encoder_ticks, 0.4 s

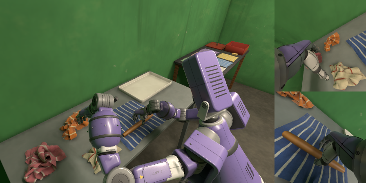R joints 76 12 -49 111 14 -107 54, 523 -4 882, 0 0 -100, 100 -2 0, 55, tips 15 12 124, 21 82 125, 4 82 125, -13 83 122. L joints 125 68 -63 102 73 -92 38, 538 352 1109, 0 0 -100, -99 -17 0, 96, tips 15 8 124, 21 -103 125, 4 -104 125, -12 -103 122. Torso joints 371. Base. Camera 5 653 1702, 53 -64 -56, -75 -66 5
2910,2190,1490,3310,2212,830,2657,55,15,12,124,21,82,125,4,82,125,-13,83,122,3470,2825,1331,3207,2879,1003,2485,96,15,8,124,21,-103,125,4,-104,125,-12,-103,122,371,0,0,2048

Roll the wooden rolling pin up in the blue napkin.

2951,2196,1500,3334,2254,784,2666,55,15,12,124,21,82,125,4,82,125,-13,83,122,3415,2857,1321,3329,2874,1045,2559,87,15,2,124,21,-98,126,4,-99,125,-12,-99,122,370,0,0,2048
